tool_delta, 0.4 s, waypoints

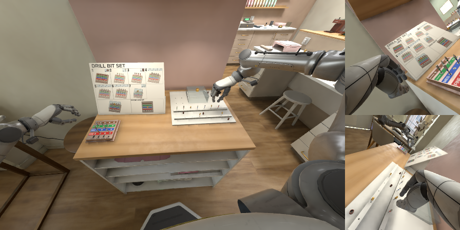R 266 430 553, -8 100 0, -100 -8 -4, 3, tips 16 36 134, 17 65 136, 6 47 80, -11 43 71. L -518 441 423, 21 82 53, -30 57 -76, 15, tips 16 -35 134, 24 -66 136, 6 -66 135, -11 -67 131. Base. Head -14 45. Camera 517, 0 71 70, 100 0 0

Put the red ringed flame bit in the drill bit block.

R495473507501501497501t500500500i500500500m500500500r500500500 L500500500500500500499t500501501i500500500m500500501r500499500 B500500500 E501500
